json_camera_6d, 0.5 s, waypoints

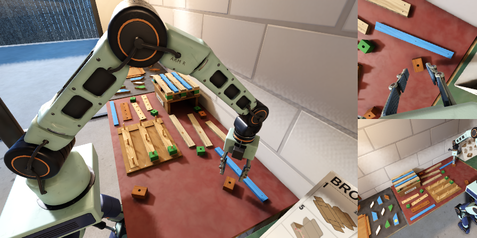R 201 201 646, 0 80 59, 89 28 -37, 58. Base. Camera 630, -1 -81 -59
{"arm": {"position": [0.201, 0.201, 0.646], "rotation": [0.463, -0.525, 0.714, 0.886, 0.279, -0.370], "gripper": 0.058}, "base": [0.000, 0.000, 0.000]}

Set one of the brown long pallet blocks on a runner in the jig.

{"arm": {"position": [0.201, 0.250, 0.678], "rotation": [0.480, -0.520, 0.707, 0.877, 0.278, -0.391], "gripper": 0.058}, "base": [0.000, 0.000, 0.000]}
